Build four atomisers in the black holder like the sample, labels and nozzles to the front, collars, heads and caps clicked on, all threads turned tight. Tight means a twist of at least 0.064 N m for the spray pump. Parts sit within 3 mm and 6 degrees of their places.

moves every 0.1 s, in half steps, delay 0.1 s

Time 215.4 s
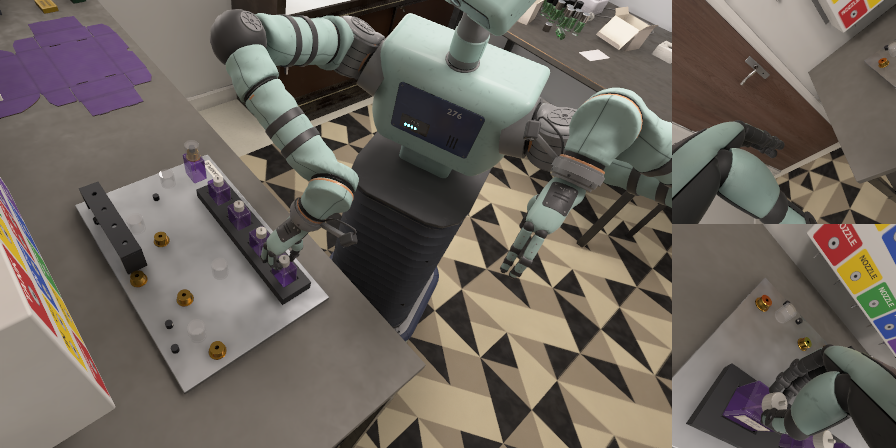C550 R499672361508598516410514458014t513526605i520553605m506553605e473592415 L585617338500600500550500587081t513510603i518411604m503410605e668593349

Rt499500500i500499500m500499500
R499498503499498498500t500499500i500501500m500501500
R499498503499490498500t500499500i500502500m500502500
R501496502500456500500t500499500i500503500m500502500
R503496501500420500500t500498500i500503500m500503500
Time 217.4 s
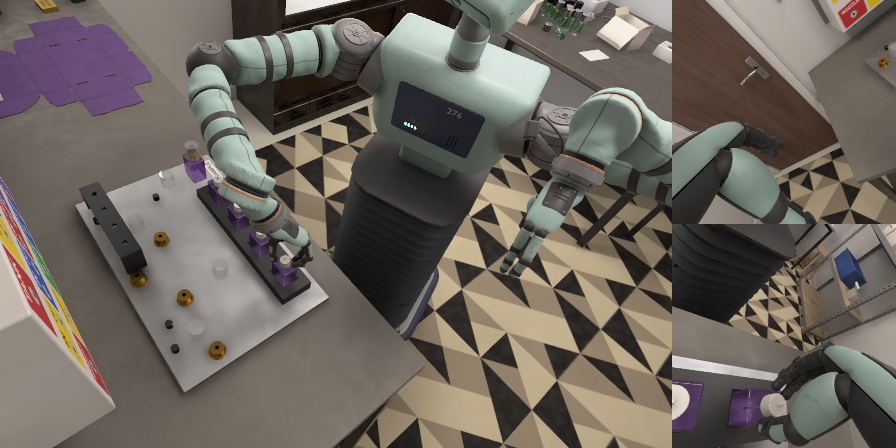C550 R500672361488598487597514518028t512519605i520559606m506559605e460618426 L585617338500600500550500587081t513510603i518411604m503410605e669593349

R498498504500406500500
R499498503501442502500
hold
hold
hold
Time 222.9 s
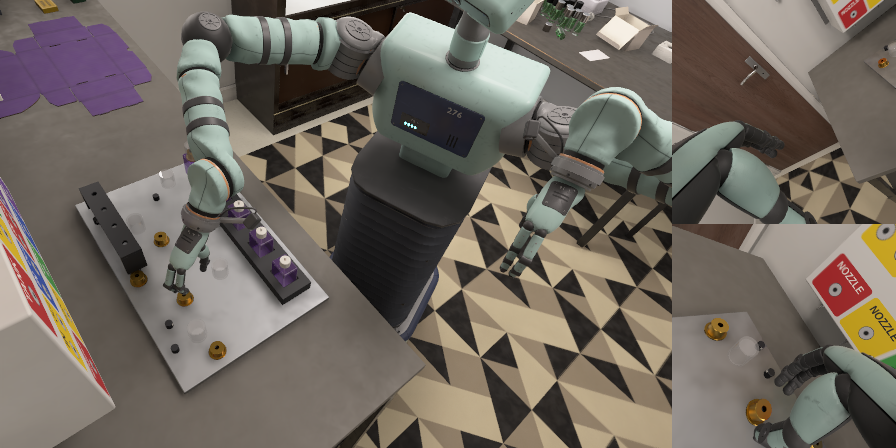C550 R455676348500600501448501415041t512513604i520565605m505566605e455608437 L585617338500600500550500587081t513510603i518411604m503410605e669593349

R492500498
hold
hold
hold
hold
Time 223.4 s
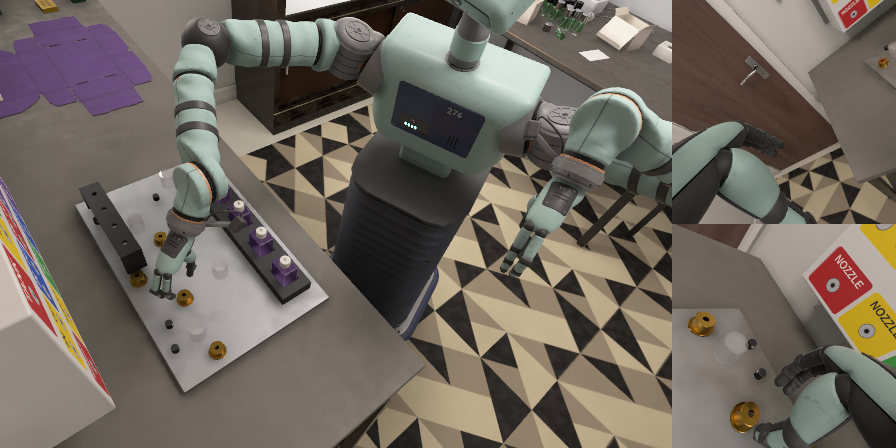C550 R453676347500600500449500414041t512513604i520565605m505566605e455609437 L585617338500600500550500587081t513510603i518411604m503410605e669593349

R505522501
R508544502
R504550502
R502544503500498500500
R502524503
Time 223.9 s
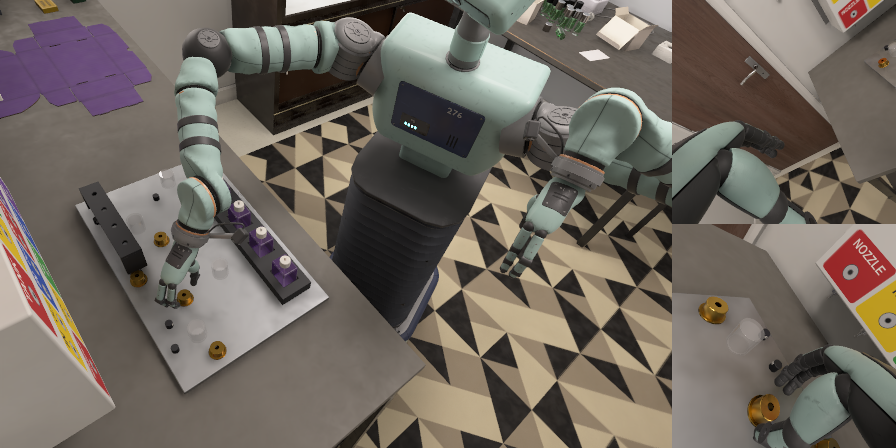C550 R454687347500600500449500414041t512513604i520565605m505566605e455614435 L585617338500600500550500587081t513510603i518411604m503410605e669593349

R501506502500500500500
R501496502
hold
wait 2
Rt501505500i500495500m500495500
hold
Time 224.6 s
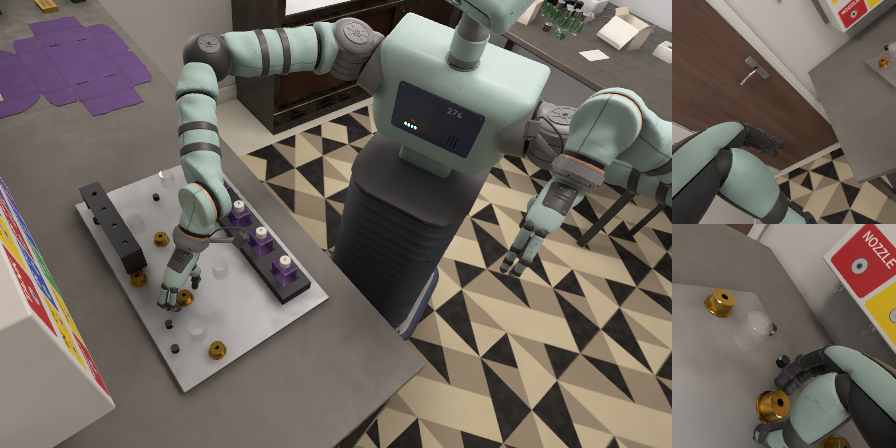C550 R453688347500600500449500414039t512514604i520564605m505565605e455615435 L585617338500600500550500587081t513510603i518411604m503410605e669593349

Rt500505500m500495500
Rt500504500i500496500m500495500
Rt500504500i500496500m500495500
Rt500504500i500496500m500495500
Rt500504500i500496500m500495500
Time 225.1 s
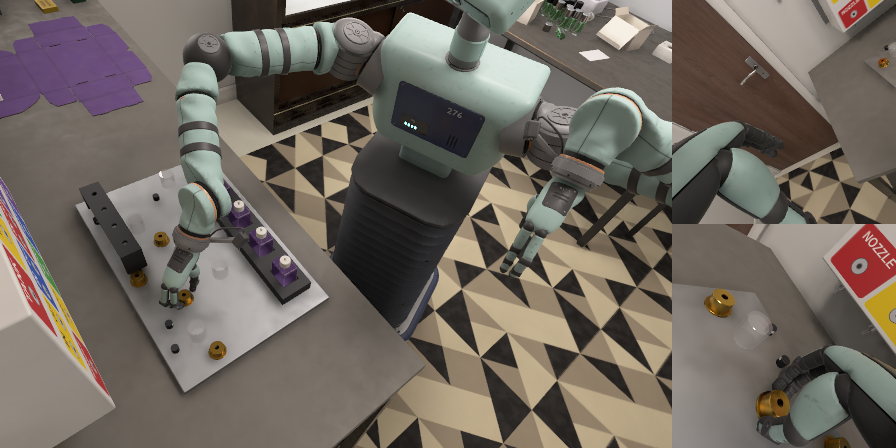C550 R453688347500600500449500414024t513520605i520557605m505557605e455615435 L585617338500600500550500587081t513510603i518411604m503410605e669593349

Rt500504500i500496500m500495500
Rt500500499i500496500m500499500
Ri500496500
Rt500503499i500500499m500497499
Rt501509498i500499499m500495498
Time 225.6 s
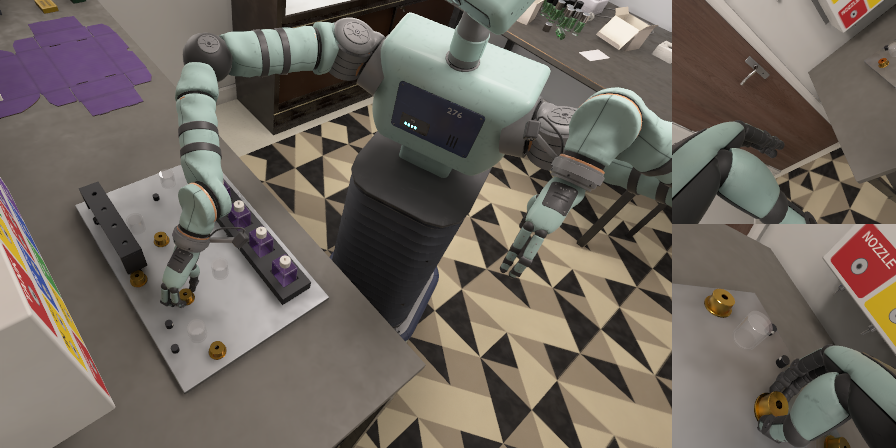C550 R453688347500600500449500414021t513520604i520553605m505554606e455615435 L585617338500600500550500587081t513510603i518411604m503410605e669593349

Rt501510498
Rt501510498i499497499m500495498
R501486502t500510498i499496499
R501468502m500494498
R510462505
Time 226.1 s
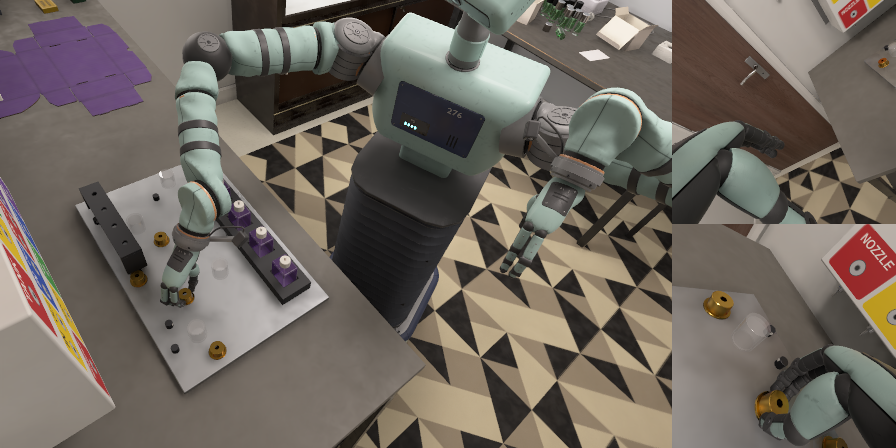C550 R453685346500600500449500414019t513523604i520554605m506554605e455613436 L585617338500600500550500587081t513510603i518411604m503410605e669593349

R525468511t501510498
R548468518e501476502
R573460524t501511497i499495499e503470501
R592452529m499493497e504466502
R600448531t501513497i499494499m499492497e509462495
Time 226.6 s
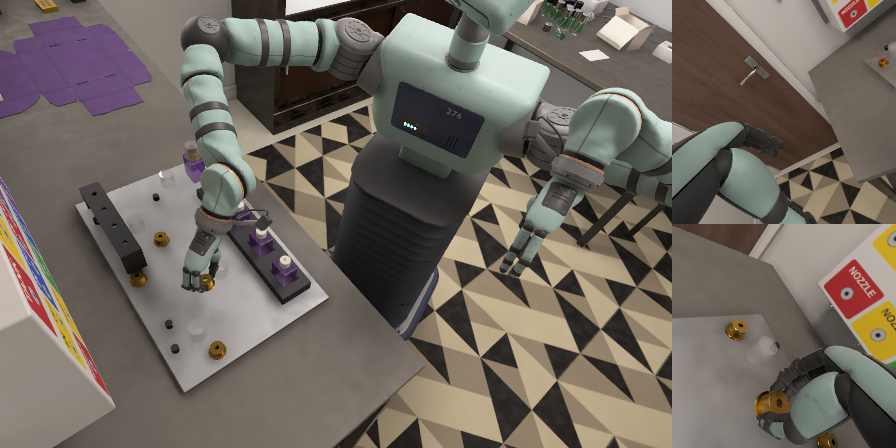C550 R469675351500600500449500414018t513523604i520554605m506554605e455606438 L585617338500600500550500587081t513510603i518411604m503410605e669593349

R602448534
R602450534
R599458532
R592474529
R570494523
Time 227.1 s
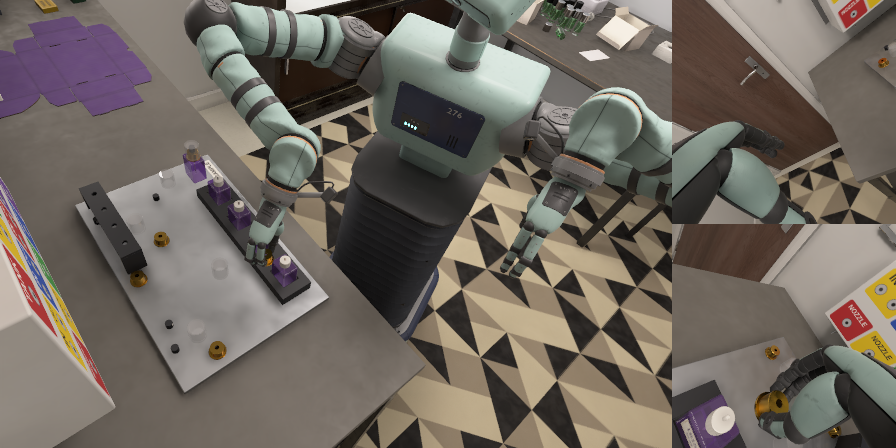C550 R495664359500600500449500414018t513523604i520554605m505553605e459597433 L585617338500600500550500587081t513510603i518411604m503410605e668593349

R539514514
R513520506
R502510503
hold
hold
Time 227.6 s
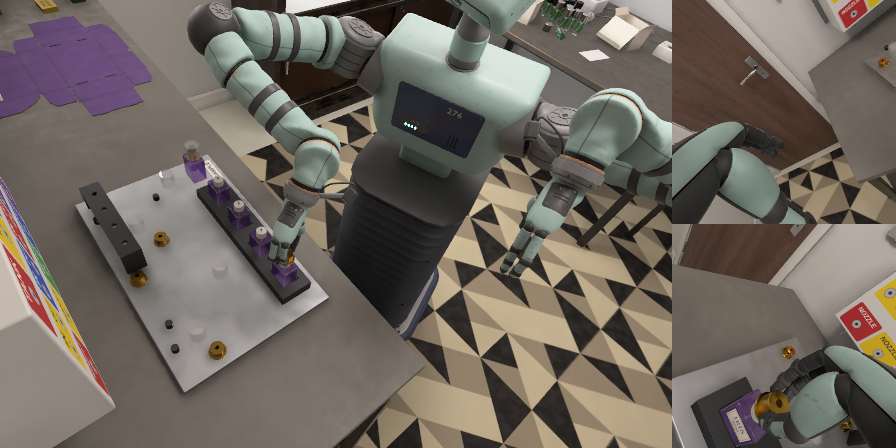C550 R500667361500600500449500414018t513523604i520554605m505553605e461598430 L585617338500600500550500587081t513510603i518411604m503410605e668593349

hold
hold
R498498501499500503500
R498502501498500504500t500513496
R498506501
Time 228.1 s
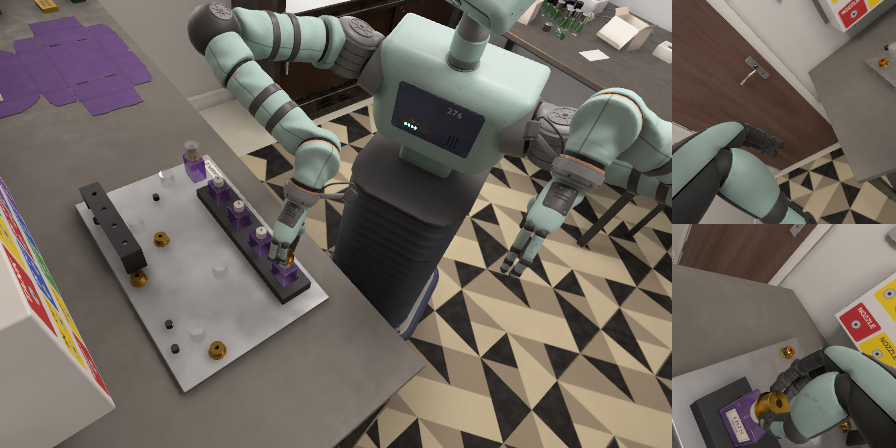C550 R500668361499600500449499414018t513523604i520554605m505553605e461598429 L585617338500600500550500587081t513510603i518411604m503410605e668593349

R499508503
R499508503
R501508502
R501508502
R501508502
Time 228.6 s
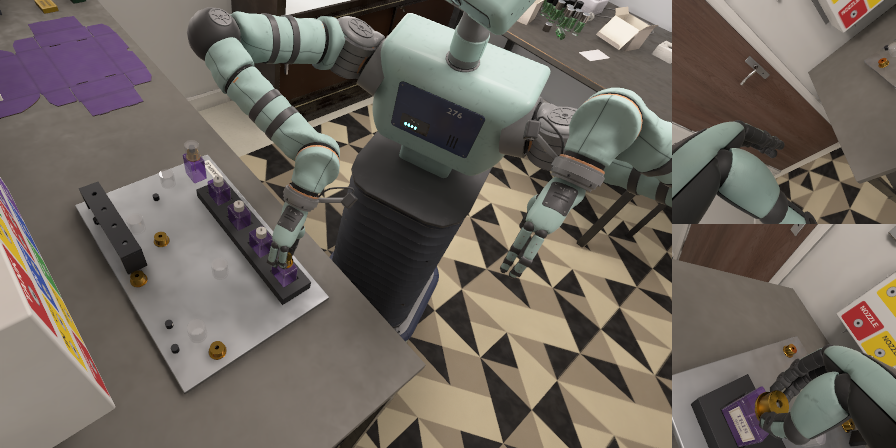C550 R500671361498600499449499414018t513523604i520554605m505554605e461600429 L585617338500600500550500587081t513510603i518411604m503410605e668593349

R499506503
R499502503
hold
hold
Rt500514496i499493498
R501500502t501523492i499489496m500488495
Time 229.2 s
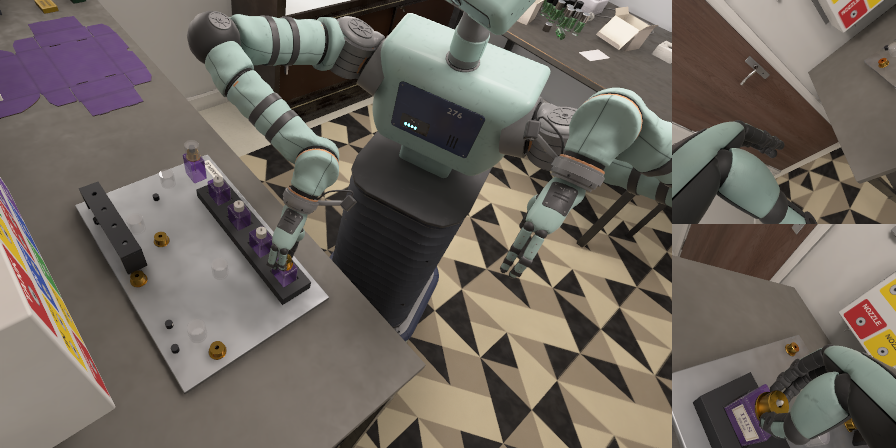C550 R500672361498600499449499414018t513523604i520554605m505554605e461601429 L585617338500600500550500587081t513510603i518411604m503410605e668593349

R501506502t502529488i498486494m500485493
R499508503t503529488
R500512504t504530488m499484493
R499516503
R499520503
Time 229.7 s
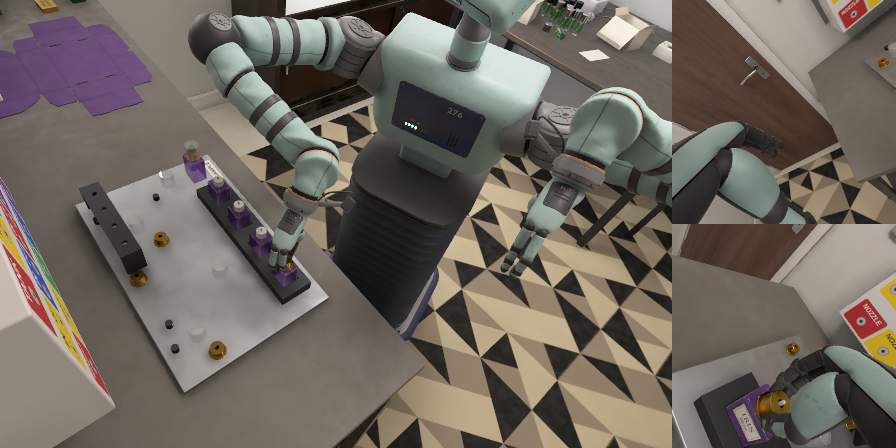C550 R500673361498600499449498414017t511523604i520552604m507553605e461602428 L585617338500600500550500587081t513510603i518411604m503410605e668593349

R500522504
R500526504
R497500499500500500500
R498500501502500499500
hold
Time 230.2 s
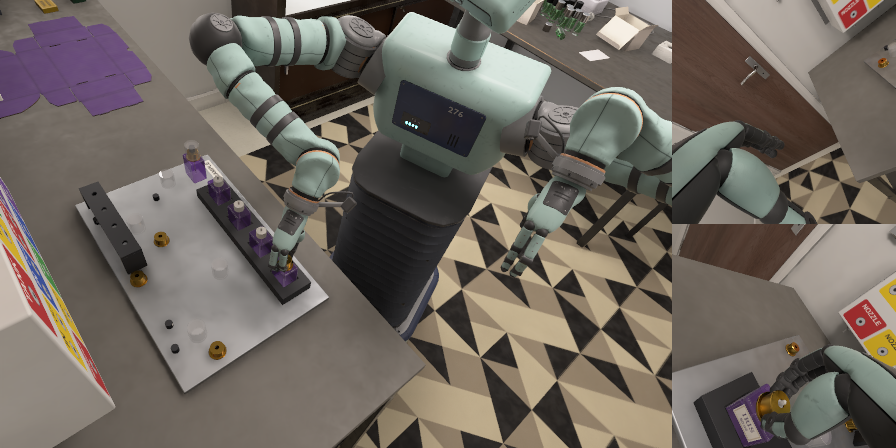C550 R500673360498600499449498414017t511523604i520552604m507553605e461602428 L585617338500600500550500587081t513510603i518411604m503410605e668594349

R500500504
hold
hold
R499498503
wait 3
R499500503t504528489i498489497m498486494
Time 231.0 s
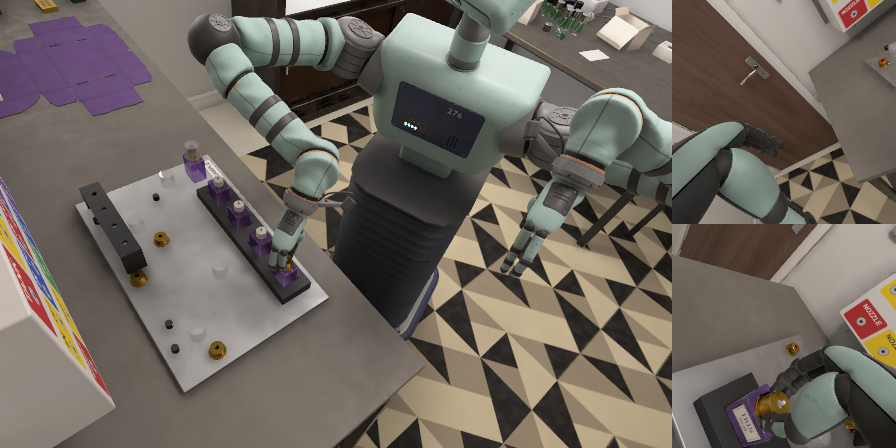C550 R500673360498600499449498414017t511523604i520552605m507553605e461602428 L585617338500600500550500587081t513510603i518411604m503410605e668593349

R500502504t502513497i499495499m499494498
R500502504502498499500t500499500i500500499m500500501
Ri500501499m500501500
Rt500499500i500502500m501502500
R499500503499498498500t500499500i500502500m501503500
Rt500497499i500503500m501505500
R502496503t501491499i500511500m500512500
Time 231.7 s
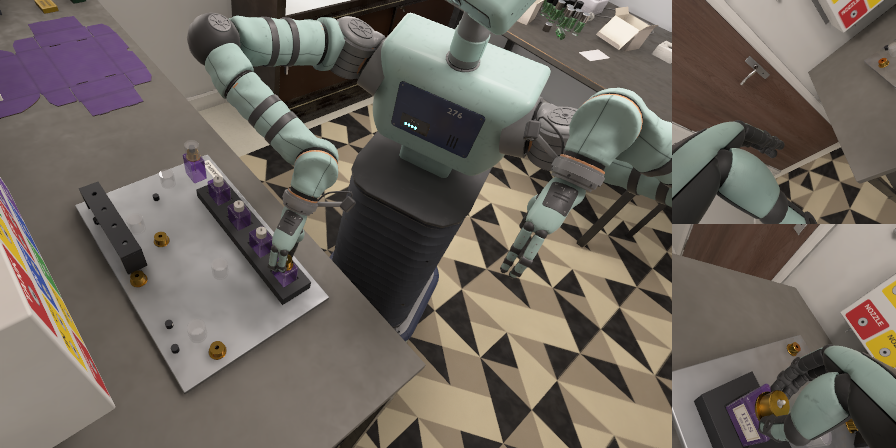C550 R500673361499600499451499413022t511520605i520555604m507555605e460602429 L585617338500600500550500587081t513510603i518411604m503410605e668593349

R502476503500502500500i500511501m500515500
R500456500500504500500t501495500i500507501m498510500
R491458489500502500500m498502500
R479476473500498500500m499498500
R461496444500488500500
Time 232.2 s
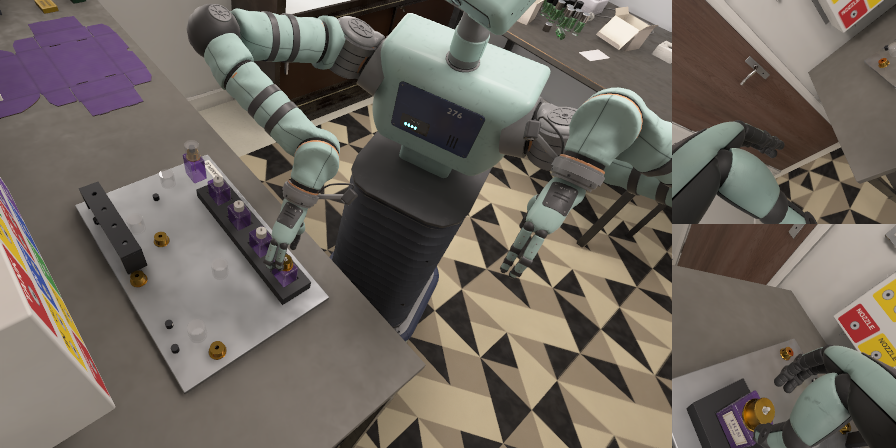C550 R498666359499600499450499414042t512512604i520565605m506568605e460598430 L585617338500600500550500587081t513510603i518411604m503410605e669593349

R445510421500480500500
R435522408501472497500t500501500
R432528406501466497500
R433532408499468498500
R438532413497474499500
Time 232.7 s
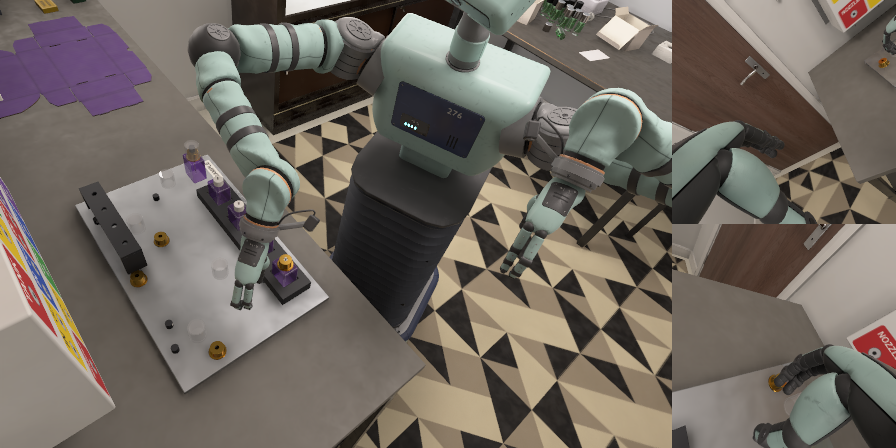C550 R483671336501600502471502404041t512513604i520565605m506566605e462610424 L585617338500600500550500587081t513510603i518411604m503410605e669593349

R453526433497484502500e529542455
R466520455497492502500e527530463
R484510477
hold
R499498503
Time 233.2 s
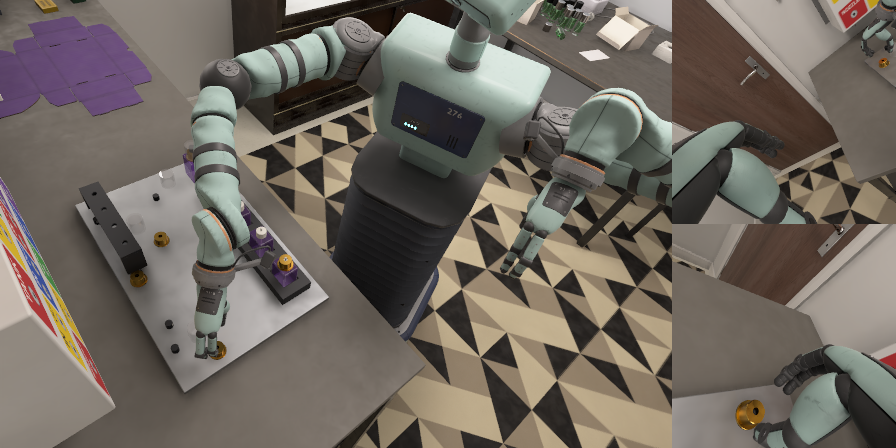C550 R473677322500600501481501402040t512513604i520565605m506566605e467616417 L585617338500600500550500587081t513510603i518411604m503410605e669593349

hold
R499502503500500500500
R501520502
R500538500
R500544500
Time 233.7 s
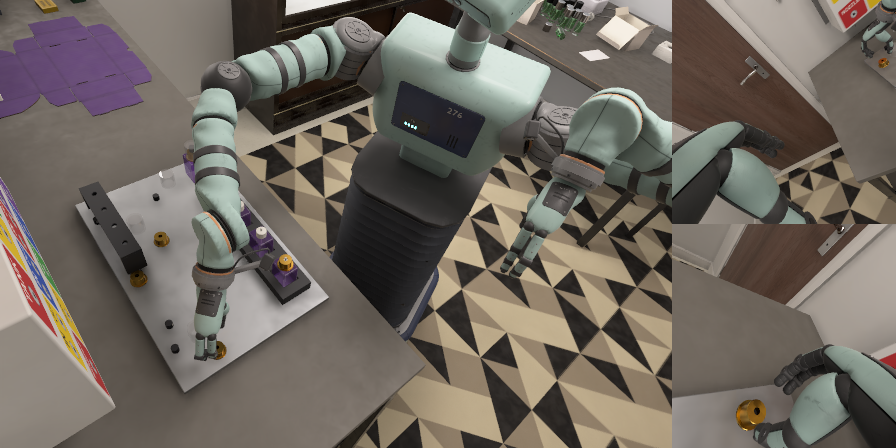C550 R473680322500600501481501402040t512513604i520565605m506566605e467619416 L585617338500600500550500587081t513510603i518411604m503410605e669593349

R501540502
R502522503
hold
R500498504
hold
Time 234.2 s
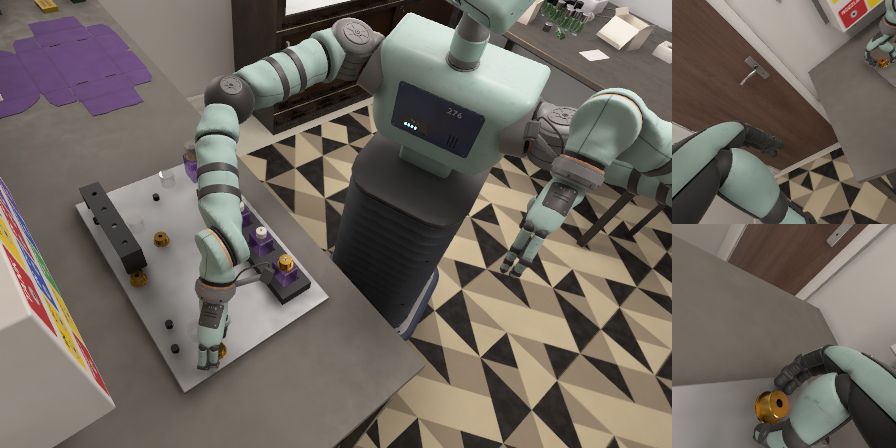C550 R473688321500600500481501402040t512513604i520565605m506566605e468622415 L585617338500600500550500587081t513510603i518411604m503410605e669593349

Rt500503500i500497500m500498500
Rt500505500i500495500m500495500
Ri500495500
Rt500504500i500495500m500496500
Rt500503500i500495500m500496500
Rt500503500i500495500m500496500
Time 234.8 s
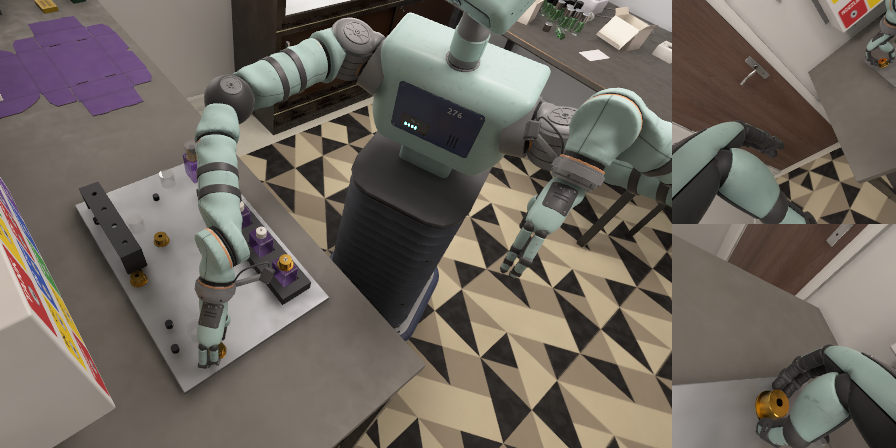C550 R473688322500600500481501402028t513518604i520558605m506560605e468622415 L585617338500600500550500587081t513510603i518411604m503410605e669593349

Rt500503500i500495500m500496500
Rt500503500i500495500m500496500
Rt500504500i500495500m500496500
Rt500499500i500499500m500496500
Rm500495500
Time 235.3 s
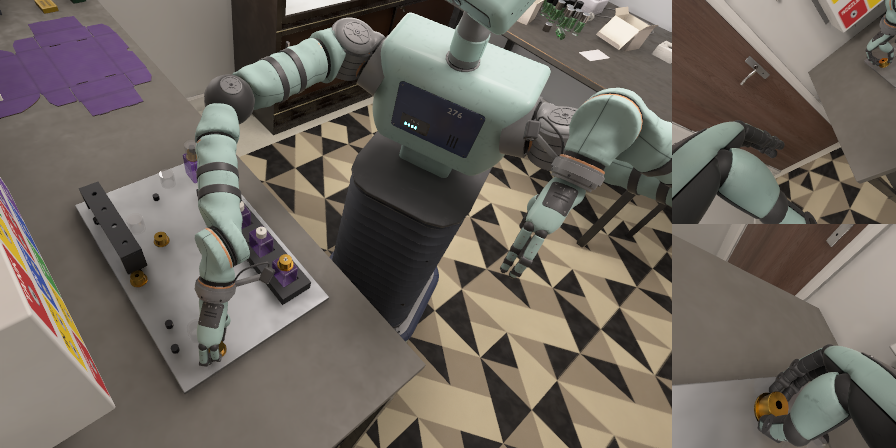C550 R473688322500600500481501402021t513520605i520553606m506555605e468622415 L585617338500600500550500587081t513510603i518411604m503410605e669593349

Rt500504499i499497499m500500499
Rt501510498i499495499m499499499
hold
R501492502t501510498i499495498m500497499
R501476502i499494498
